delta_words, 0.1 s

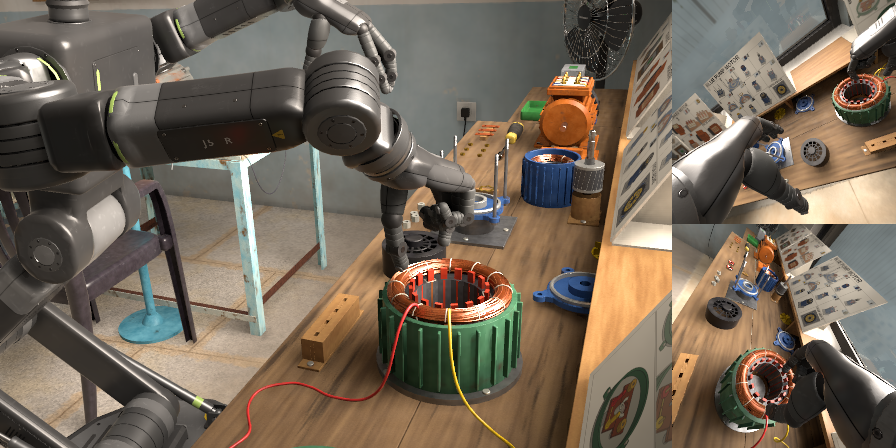R 81 322 685, 7 100 5, 76 -9 65, 35, tips 16 10 124, 15 76 125, 6 44 74, -10 40 66, -22 39 60. L 2 196 962, 0 100 0, -98 0 21, 96, tips 15 12 123, 21 -106 124, 4 -106 125, -13 -107 122, -28 -104 102. Base. Camera 488, -2 39 92, 100 6 0

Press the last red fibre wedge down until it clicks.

R left 32 up 37 away 7 tipaway 0 close 6t499507500i500500500r500500500l500500500 L left 1 up 1 tipaway 0 B500500500
